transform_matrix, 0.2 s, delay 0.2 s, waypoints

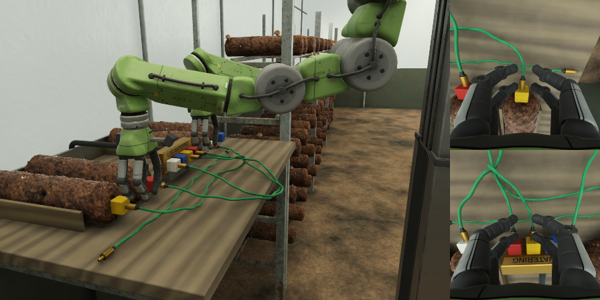R 548 -43 103, -7 0 -100, 3 100 0, 22, tips 19 -19 146, 18 19 147, -18 19 147, -18 -19 146. L 552 340 92, -2 0 -100, -4 100 0, 22, tips 18 19 147, 18 -20 146, -18 -19 147, -18 19 147. Base. Camera 126 979 400, 32 -91 -28, -94 -33 -3
right matrix: -0.997 0.027 -0.072 0.548 0.027 1.000 0.004 -0.043 0.072 0.002 -0.997 0.103; gripper: 0.022; thumb: 0.019 -0.019 0.146; index: 0.018 0.019 0.147; middle: -0.018 0.019 0.147; ring: -0.018 -0.019 0.146
left matrix: -0.999 -0.042 -0.020 0.552 -0.042 0.999 0.003 0.340 0.020 0.004 -1.000 0.092; gripper: 0.022; thumb: 0.018 0.019 0.147; index: 0.018 -0.020 0.146; middle: -0.018 -0.019 0.147; ring: -0.018 0.019 0.147
base: 0.000 0.000 0.000

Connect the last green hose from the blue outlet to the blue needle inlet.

right matrix: -0.984 0.166 -0.071 0.548 0.166 0.986 0.004 -0.066 0.071 -0.008 -0.997 0.109; thumb: 0.018 -0.019 0.146; middle: -0.018 0.020 0.147; ring: -0.018 -0.020 0.146
left matrix: -0.978 -0.207 -0.030 0.551 -0.207 0.978 -0.003 0.349 0.030 0.004 -1.000 0.099; thumb: 0.018 0.020 0.146; index: 0.018 -0.019 0.147
